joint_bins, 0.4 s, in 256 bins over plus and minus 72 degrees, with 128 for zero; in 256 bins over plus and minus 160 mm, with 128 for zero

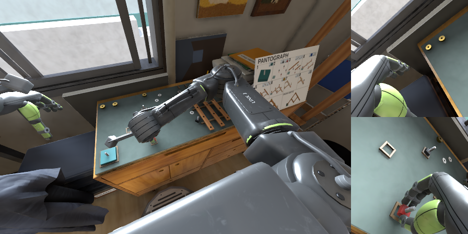R joints 86 18 -96 126 55 -101 103, 362 -24 43, -10 -12 -99, 99 0 -10, 15, tips 15 31 124, 24 62 125, 6 61 125, -10 43 56, -22 41 51. L joints 69 58 -40 125 66 -102 52, 440 252 206, 0 0 -100, -100 0 0, 96, tips 15 12 123, 21 -106 124, 4 -106 125, -13 -107 122, -28 -104 102. Torso joints 356. Base. Head -21 51. Camera 93 -26 499, 58 -23 -78, -36 -93 0

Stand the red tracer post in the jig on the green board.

129 127 126 125 130 130 127 1 128 128 128 128 128 128 128 128 128 128 128 128 128 128 128 128 128 128 128 128 128 128 255 128 128 128 128 128 128 128 128 128 128 128 128 128 128 128 128 128 128 128 128 128
